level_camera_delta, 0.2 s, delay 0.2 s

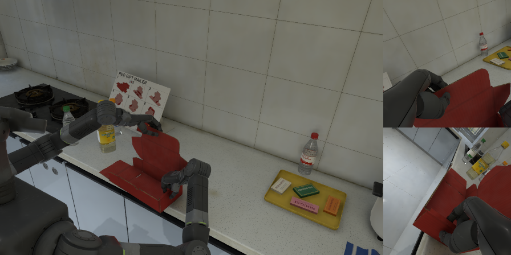R -57 848 892, -7 100 7, -80 -10 59, 0, tips 16 38 123, 17 56 124, 6 45 63, -10 43 56, -22 41 51. L -125 651 1017, 46 89 -3, -65 32 -69, 0, tips 18 -60 115, 21 -70 125, 4 -67 124, -13 -65 122, -28 -81 110. Base. Camera 1702, 2 51 86, 100 -4 0

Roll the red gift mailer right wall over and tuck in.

R500517500498500500500t502521491i503479490m500500501r500500500l501500501 L501505501499500501500t504478481i500519494m501515494r500502499l500500500 B500500500
